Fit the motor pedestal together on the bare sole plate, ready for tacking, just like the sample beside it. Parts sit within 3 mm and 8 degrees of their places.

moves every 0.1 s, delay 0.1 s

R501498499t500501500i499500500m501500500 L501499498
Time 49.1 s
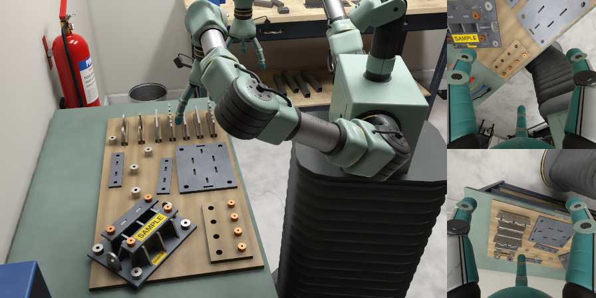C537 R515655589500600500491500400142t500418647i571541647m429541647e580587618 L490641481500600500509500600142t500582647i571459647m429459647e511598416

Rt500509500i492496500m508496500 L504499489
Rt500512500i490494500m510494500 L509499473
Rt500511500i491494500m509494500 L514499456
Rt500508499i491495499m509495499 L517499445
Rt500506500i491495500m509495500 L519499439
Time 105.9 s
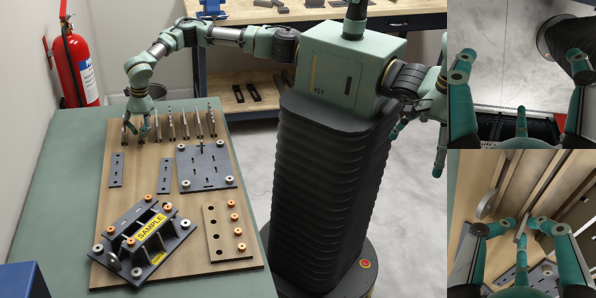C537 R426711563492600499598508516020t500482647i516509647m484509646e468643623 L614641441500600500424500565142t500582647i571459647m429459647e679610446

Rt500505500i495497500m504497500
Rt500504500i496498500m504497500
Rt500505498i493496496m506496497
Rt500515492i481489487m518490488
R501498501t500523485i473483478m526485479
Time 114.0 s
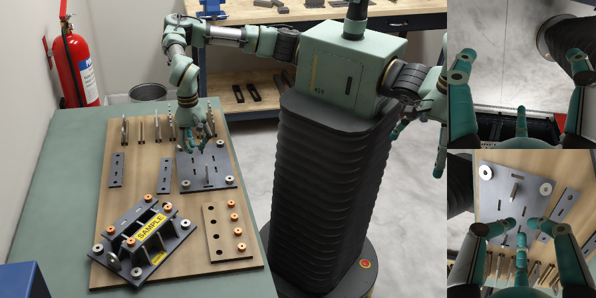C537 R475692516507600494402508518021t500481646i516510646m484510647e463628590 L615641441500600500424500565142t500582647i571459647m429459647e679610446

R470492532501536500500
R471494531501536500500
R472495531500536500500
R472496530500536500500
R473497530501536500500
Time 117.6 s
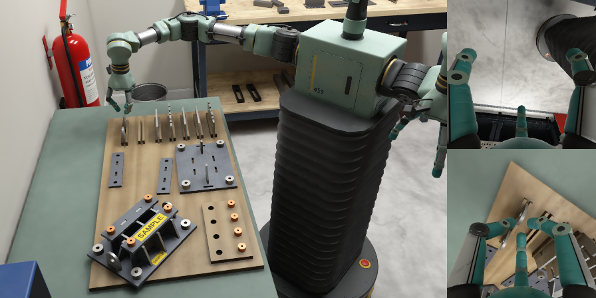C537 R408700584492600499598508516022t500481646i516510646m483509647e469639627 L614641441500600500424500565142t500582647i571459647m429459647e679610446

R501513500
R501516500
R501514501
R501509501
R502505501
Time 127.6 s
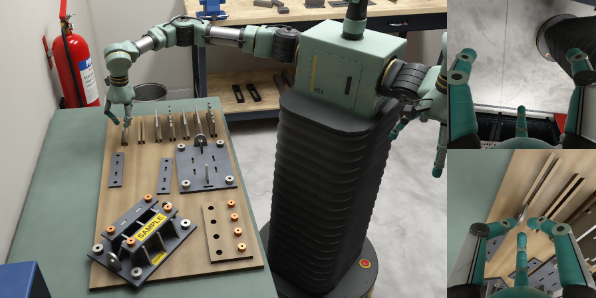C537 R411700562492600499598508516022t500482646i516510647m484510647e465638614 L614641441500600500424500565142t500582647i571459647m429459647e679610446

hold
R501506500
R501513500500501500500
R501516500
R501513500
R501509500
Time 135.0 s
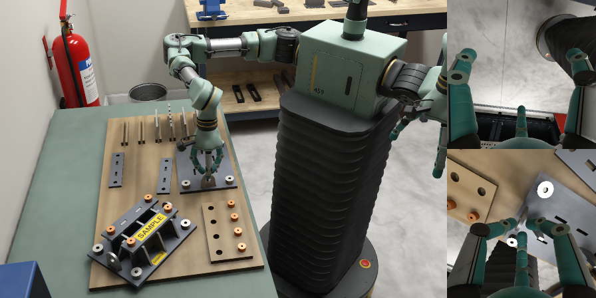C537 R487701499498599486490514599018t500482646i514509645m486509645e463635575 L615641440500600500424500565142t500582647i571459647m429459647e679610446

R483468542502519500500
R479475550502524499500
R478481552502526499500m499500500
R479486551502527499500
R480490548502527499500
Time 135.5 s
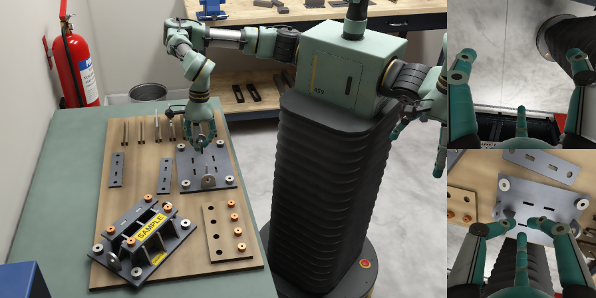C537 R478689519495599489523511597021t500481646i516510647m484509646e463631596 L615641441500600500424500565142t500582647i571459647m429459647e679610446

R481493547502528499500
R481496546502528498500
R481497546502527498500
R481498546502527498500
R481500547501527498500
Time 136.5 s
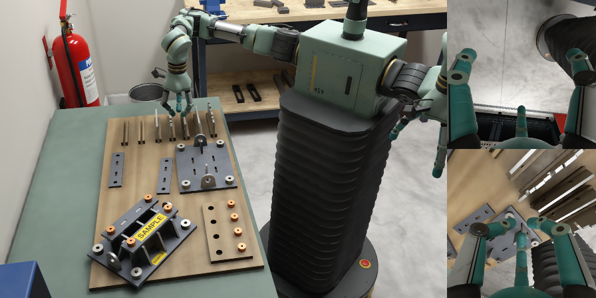C537 R460688561495600498588505546021t500481646i516510647m484509646e472637631 L614641441500600500424500565142t500582647i571459647m429459647e679610446

R481516547501522498500
R486519535500516499500
R492516521500509500500
R497509510500504500500
hold
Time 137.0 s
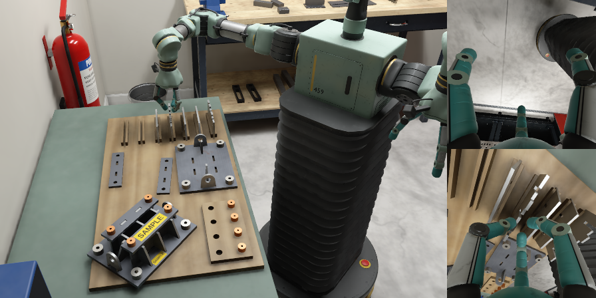C537 R451696580498600499599502516021t500481646i516510647m484509646e480642645 L614641441500600500424500565142t500582647i571459647m429459647e678610446

hold
R501499500
hold
R501504500
R501514499
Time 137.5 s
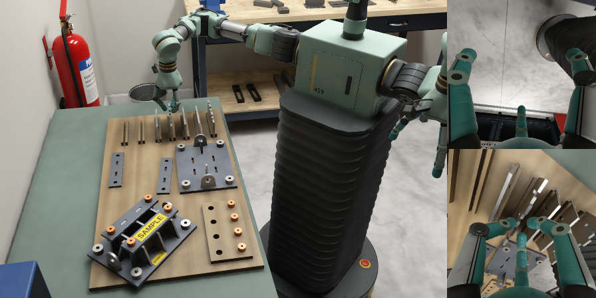C537 R451697580497600499599503516021t500481646i516510647m484509646e480642645 L614641441500600500424500565142t500582647i571459647m429459647e678610445

R502520499
R501521500
R501515500
R501510501
R501505500
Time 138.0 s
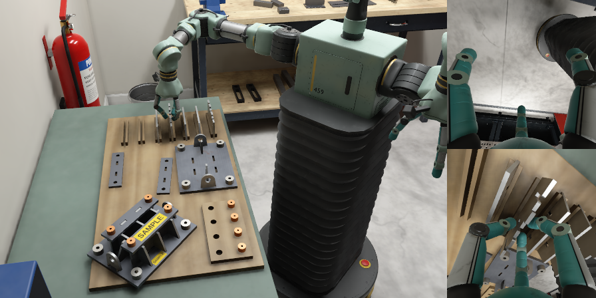C537 R451705580498600499599502516021t500481646i516510647m484509646e480643645 L614641441500600500424500565142t500582647i571459647m429459647e678610446

hold
hold
R501498501
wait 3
Rt500503501i496498500m503498501
Rt500504501i495497500
Rt500505500m504497500
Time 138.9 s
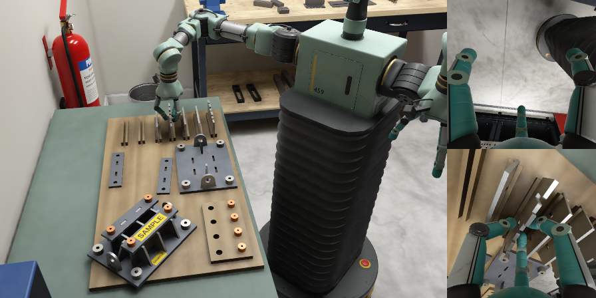C537 R451706580498600499599503516018t500483647i514509647m485509647e480643645 L614641441500600500424500565142t500582647i571459647m429459647e678610446

Rt500506500i495497500m506497500
Rt500502499i498499499m502499499
Rt500509495i488493493m512493493
Rt500518489i477486483m523486483
Rt500526483i472482475m529482475
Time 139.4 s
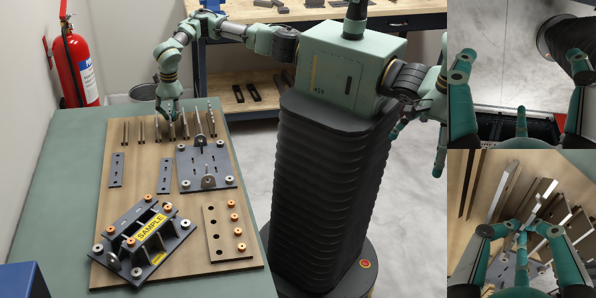C537 R451706580498600499599503516003t500488646i506505645m493505645e480643645 L614641441500600500424500565142t500582647i571459647m429459647e678610446

R501497500t500527481i473483474m527483474
R501492500t500526482i473482474m527483474
R501485500
R502475499
R504469495
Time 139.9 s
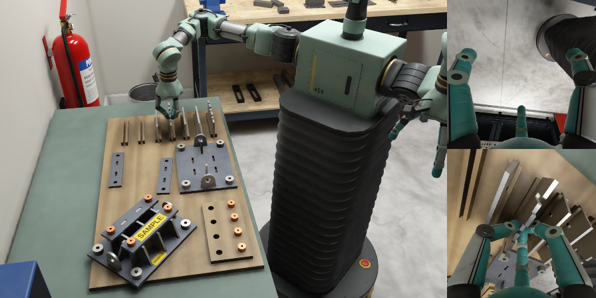C537 R451704580498600499599502516000t500490645i505505644m495505644e480643645 L614641441500600500424500565142t500582647i571459647m429459647e678610446

R508465485
R513466472i473482474
R518473459e479486467 Le498500499
R522480450e476484458
R524487446e476484452
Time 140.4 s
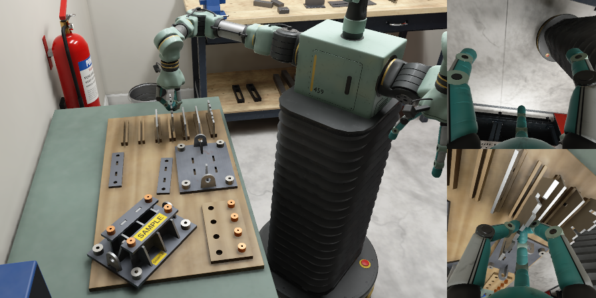C537 R455691571498600499599503516000t500490645i505505644m495505644e475640639 L614640441500600500424500565142t500582647i571459647m429459647e678610445

R525492445e478486450
R525497445
R525500445
R525505445500500500500
R524509447
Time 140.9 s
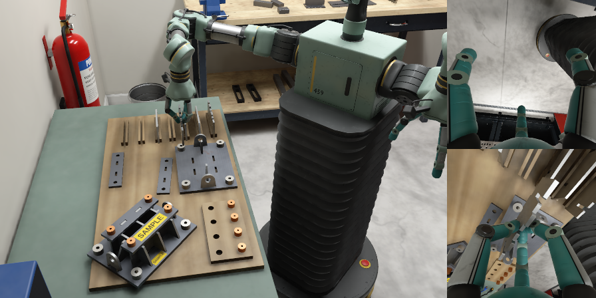C537 R467689542497600500599503516000t500490645i505505644m495505644e464633610 L614641441500600500424500565142t500582647i571459647m429459647e678610446

R522515451
R519520459
R513522473
R507521487
R502513497
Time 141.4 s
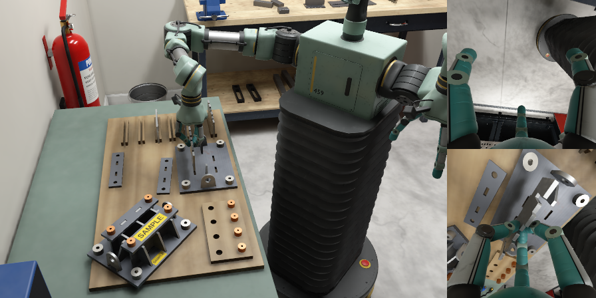C537 R475699523497600500599503516000t500490645i505505644m495505644e462637592 L614641440500600500424500565142t500582647i571459647m429459647e678610446

hold
R500499501
hold
hold
R501500501
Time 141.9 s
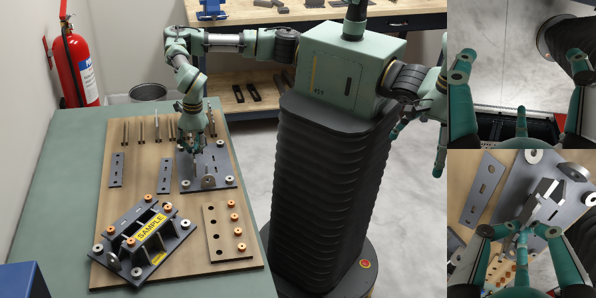C537 R475702522498600500599503516000t500490645i505505644m495505644e462639592 L614641441500600500424500565142t500582647i571459647m429459647e679610446

R500504501500500499500
R500506502
R500506501
R501506501
R501505501
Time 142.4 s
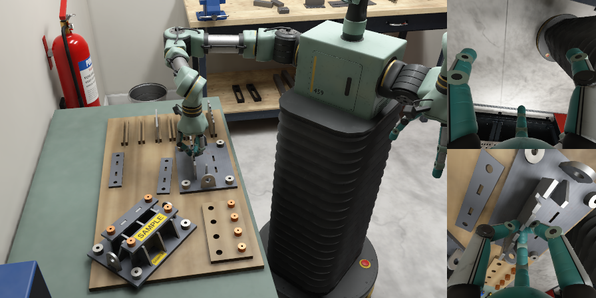C537 R475705523499600500599501516000t500490645i505505644m495505644e462641592 L614641441500600500424500565142t500582647i571459647m429459647e678610446

R501502501
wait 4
R501499501
hold
hold
R501500502t500514493i485490489m515490489
Rt500500501i499500500m501500500
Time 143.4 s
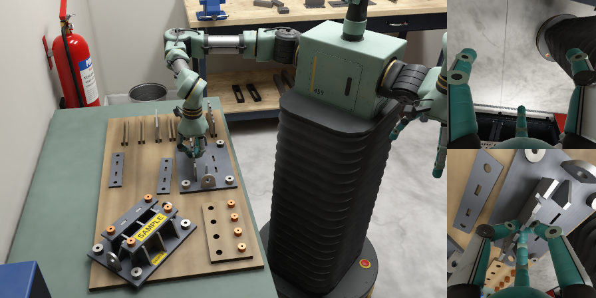C537 R475706523498600500599502516000t500490645i505505644m495505644e462641592 L615641441500600500424500565142t500582647i571459647m429459647e678610446

Rt500498500i501501500m499501500
Rt500498499i502501500m498501500
R500501501t500497499i503501499m497501499
Rt500496499i505502500m495502500
Rt500495501i507503502m494503502
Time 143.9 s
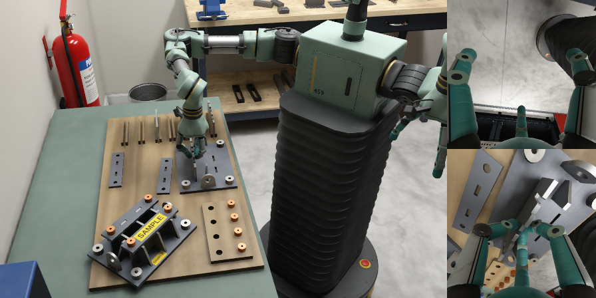C537 R475706523498600500599502516010t500484645i509507644m491507644e462641592 L615641441500600500424500565142t500582647i571459647m429459647e678610446

Rt500497501i507502502m494502502
R501493501
R501483501i503501501m497501501
R501472504499497500500
R502464509499491500500
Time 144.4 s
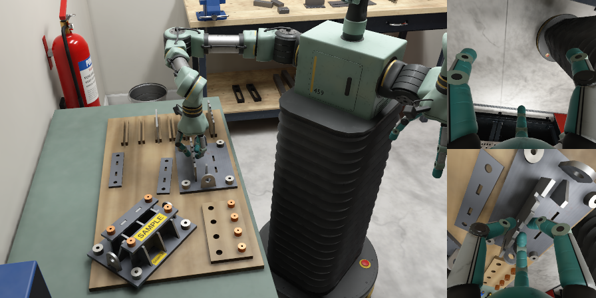C537 R476702523498600499599502517021t500481646i516509646m485509646e462639592 L614641441500600500424500565142t500582647i571459647m429459647e678610446

R503464515500483500500
R505470521500475500500
R505478526500470500500
R505485527500466500500
R505489527501465500500
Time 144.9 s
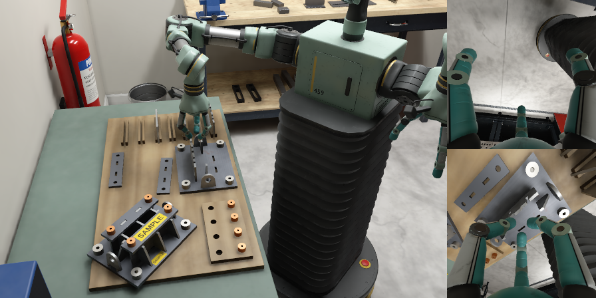C537 R477689532499600498585502553021t500481646i516509646m484509646e463632602 L615641441500600500424500565142t500582647i571459647m429459647e678610446

R505492526501465500500
R505493525500465500500
R505495524500465500500
R505496524500464500500e506495521
R505497523500465500500
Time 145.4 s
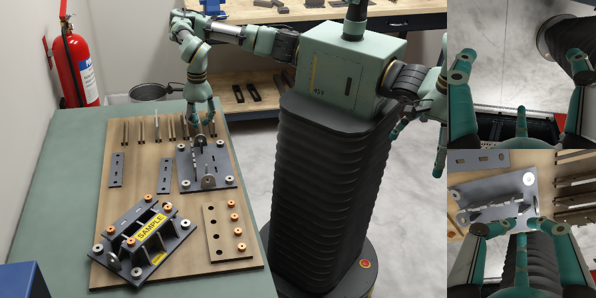C537 R479687543499600498543502590021t500481646i516509646m484509646e465630613 L615641441500600500424500565142t500582647i571459647m429459647e678610446

R504498523500465500500
R505499523500465500500
R504499523500464500500
R505499522500464500500
R504500522500465500500
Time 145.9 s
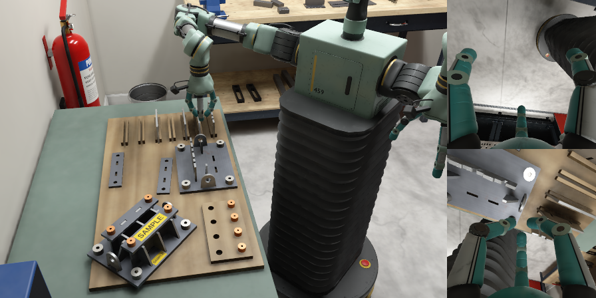C537 R481687554500600498487502599021t500481646i516509646m484509646e469631624 L615641441500600500424500565142t500582647i571459647m429459647e678610445

R505501522500465500500
R505501523500465500500
R505501523500464500500
R504502523500465500500
R504503523500465500500
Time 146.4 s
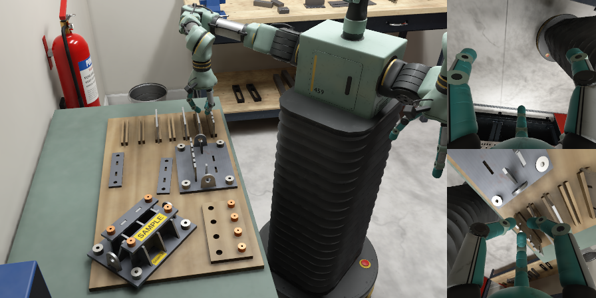C537 R483688564501600498436502577021t500481646i516509646m484509646e473635634 L614641441500600500424500565142t500582647i571459647m429459647e678610445

R505503523500465500500
R506504524500464500500
R505505525500464500500
R505506526500464500500
R505508526500465500500
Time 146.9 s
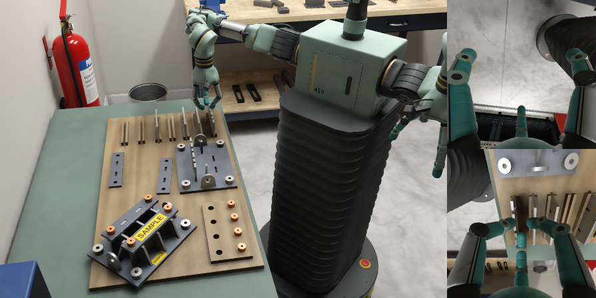C537 R485690575502600499405503530021t500481646i516509646m484509646e480641645 L614641441500600500424500565142t500582647i571459647m429459647e678610445

R506509527500466500500
R506512525501470500500
R505514520501476500500e515514515
R503512513500484500500
R502506506500492500500
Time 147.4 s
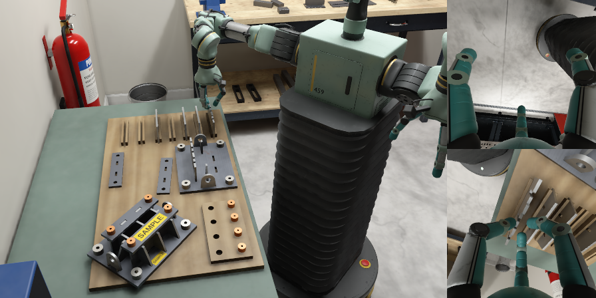C537 R487696585503600500401503487021t500481646i516509646m484509646e488648654 L615641441500600500424500565142t500582647i571459647m429459647e678610445

hold
R501499501
hold
hold
R500509500
R499518500
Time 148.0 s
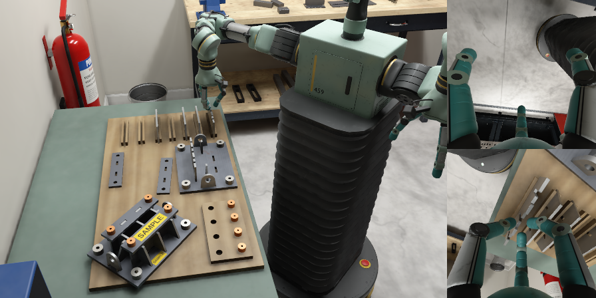C537 R487697585503600501401503485021t500481646i516509646m484509646e488648655 L614641441500600500424500565142t500582647i571459647m429459647e678610445

R499522500
R500519501
R501513501
R501507501499500501500
hold
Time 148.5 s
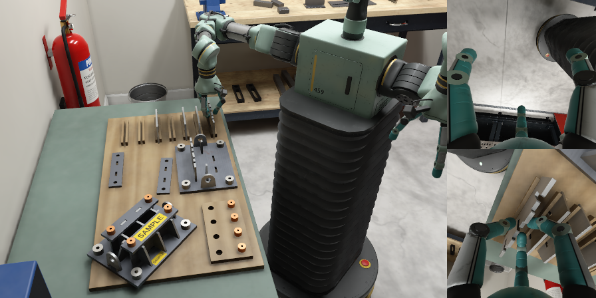C537 R486705585503600501401503485021t500481646i516509646m484509646e489649655 L614641441500600500424500565142t500582647i571459647m429459647e678610445

R501500501
hold
hold
R501499500t500504500i496498500m504498500
hold
Rt500504500i496498500m504497500
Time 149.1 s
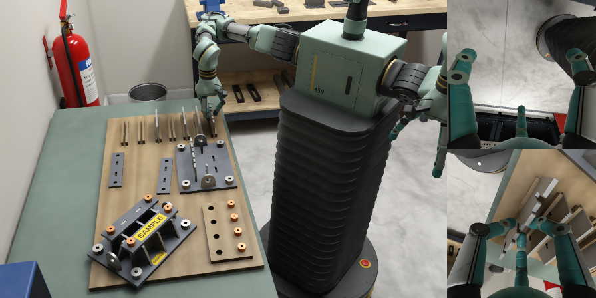C537 R486706585502600500401502485018t500483646i515509647m486509646e489649655 L614641441500600500424500565142t500582647i571459647m429459647e678610445

Rt500504500i496497500m504497500
Rt500504500i496497500m504497500
Ri498499500m502499500
Rt500510495i488493492m513493492
Rt500520488i476486481m524486481
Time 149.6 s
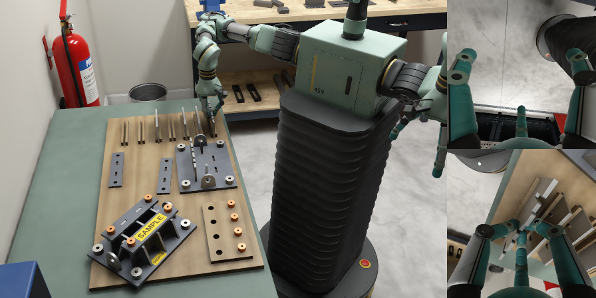C537 R487706585502600500401502485008t500487647i510506647m490506647e489649655 L614641441500600500424500565142t500582647i571459647m429459647e678610445

R500496501t500523484i474483477m526483477
R501490501i476485479m523485479
R501481500t500523484i475484477m525484477
R501472498t500524483i474483475m526483475
R502466490
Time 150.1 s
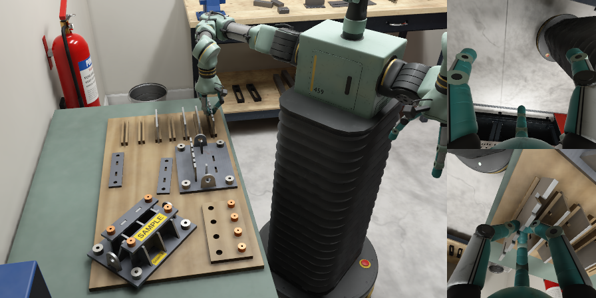C537 R486702585502600500401502485000t500490645i505505644m495505644e489648655 L614641441500600500424500565142t500582647i571459647m429459647e678610445

R503465479
R503470464t500524483
R504477452
R505484445
R506489442e467466436
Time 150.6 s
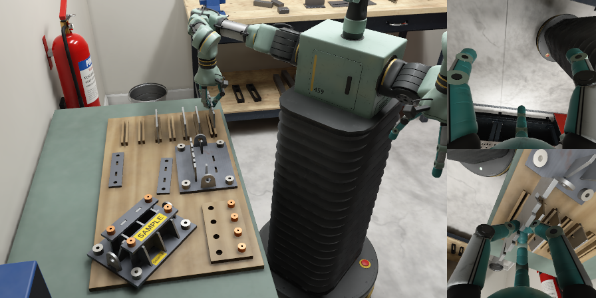C537 R487690571502600500401502485000t500490645i505505643m495505644e475637637 L614641441500600500424500565142t500582647i571459647m429459647e678610445

R506495441m526483475e472471435
R505499441e478475433
R505504442
R505508442
R505513445
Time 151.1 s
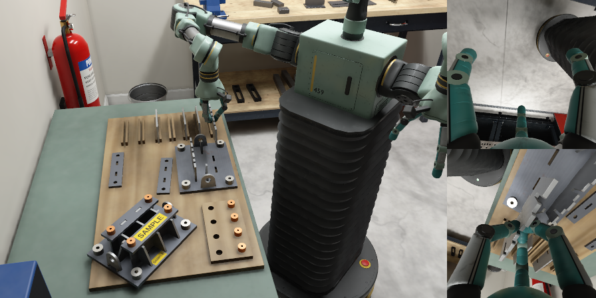C537 R489690543502600501401502485000t500490645i505505643m495505643e464627606 L614641441500600500424500565142t500582647i571459647m429459647e678610446

R504518451
R503522463
R502523479
R501518492
R500509499
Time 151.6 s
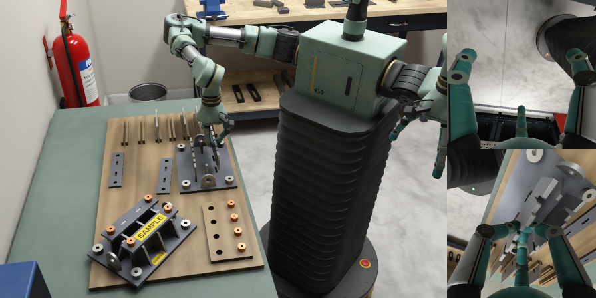C537 R491700525502600501401502485000t500490645i505505643m495505643e462630589 L615641440500600500424500565142t500582647i571459647m429459647e679610446

hold
hold
hold
R501502501500501500500
R501505502499501501500
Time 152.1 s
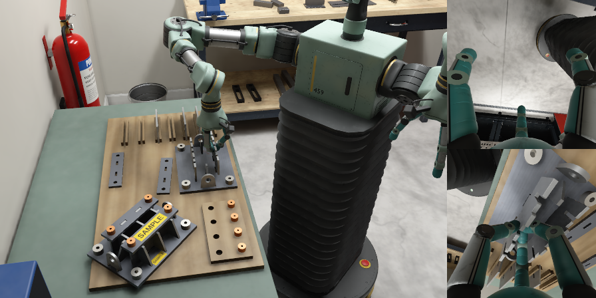C537 R491701525502600500401502485000t500490645i505505643m495505643e462631589 L615641441500600500424500565142t500582647i571459647m429459647e679610446

R501507502499501501500
R500506502
R500506501
R501505501
R501503501
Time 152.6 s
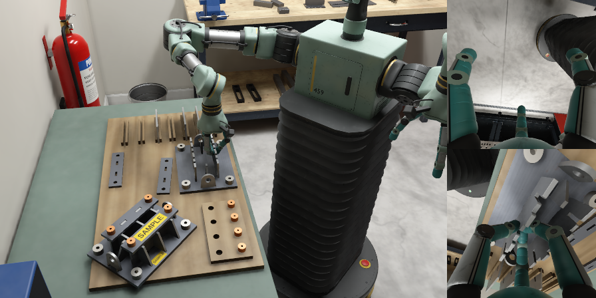C537 R491705525501600499401501486000t500490645i505505643m495505643e462633589 L615641441500600500424500565142t500582647i571459647m429459647e679610446

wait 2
R500500501t500513492i485491489m515490489
Rt500500501i499500500m501500500
Rt500499500i501501500m499501500
Rt500498500i502501500m498501500
Rt500497499i503501499m497501499
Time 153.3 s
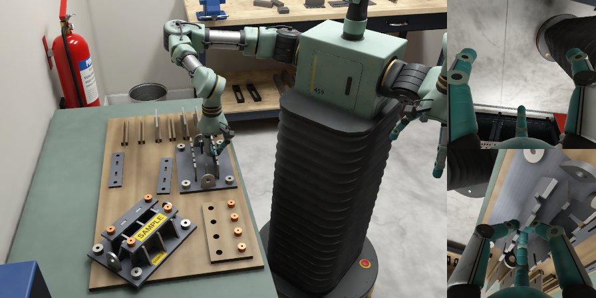C537 R491706525501600499401501486005t500487646i507506644m493506644e462634589 L615641441500600500424500565142t500582647i571459647m429459647e678610446

Rt500492500i508504501m492504501
Rt500487500i512505502m487506502
Rt500491501i511505502
hold
Ri504502501m496501501
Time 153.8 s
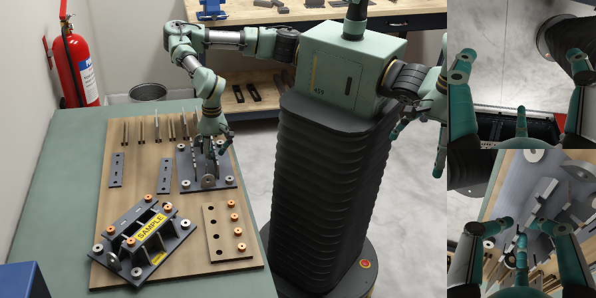C537 R491707525501600499401501486028t500476646i518511646m482511646e462634589 L615641441500600500424500565142t500582647i571459647m429459647e678610446

R501493501
R501483501
R500472504
R498464509
R495462520
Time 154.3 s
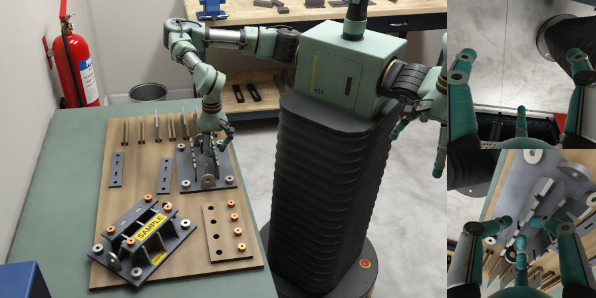C537 R491700526501600499401501486034t500475646i521513646m479512646e463629591 L615641440500600500424500565142t500582647i571459647m429459647e679610446

R492466534
R489475547501500500500
R486484555
R485493559
R485499560501499501500
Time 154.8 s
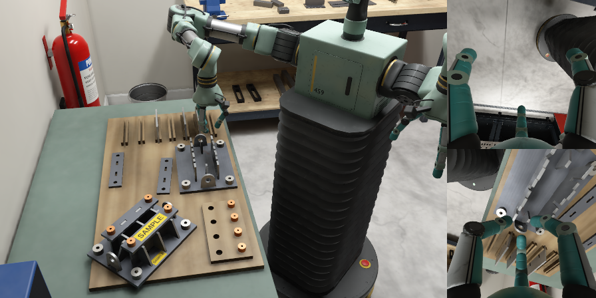C537 R486688544501600499401501486034t500475646i521513646m479512646e466628615 L615641441500600500424500565142t500582647i571459647m429459647e679610446

R485504560
R485508559
R485513558
R486517556
R488520549
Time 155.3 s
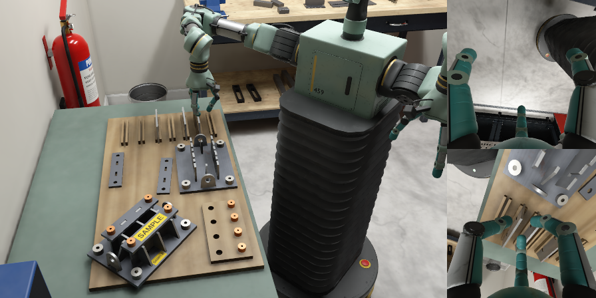C537 R479691571500600499401500485034t500475646i521513646m479512646e479641644 L614641441500600500424500565142t500582647i571459647m429459647e678610445

R491521537
R495517523
R498509510
hold
hold
